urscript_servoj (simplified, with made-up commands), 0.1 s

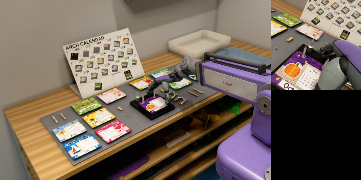R joints 14 78 19 39 -49 -30, 640 -23 70, 2 36 -93, 100 7 5, 93, tips 15 -16 119, 21 109 116, 4 111 120, -13 112 116, -28 107 95. Torso joints 687. Base. Camera -208 730 785, 69 -51 -51, -62 -78 -6
servoj([0.2439, 1.3657, 0.019, 0.6740, -0.8566, -0.5165])
rq_move(0)
set_thumb([0.015, -0.016, 0.119])
set_index([0.021, 0.109, 0.116])
set_middle([0.004, 0.111, 0.120])
set_ring([-0.013, 0.112, 0.116])
set_little([-0.028, 0.107, 0.095])
set_torso([0.687])
set_base([0.000, 0.000, 0.0000])

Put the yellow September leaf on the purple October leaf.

servoj([0.2496, 1.4298, 0.026, 0.6450, -0.9109, -0.4717])
set_thumb([0.016, -0.016, 0.119])
set_middle([0.004, 0.110, 0.120])
set_ring([-0.013, 0.112, 0.115])
set_little([-0.029, 0.107, 0.094])
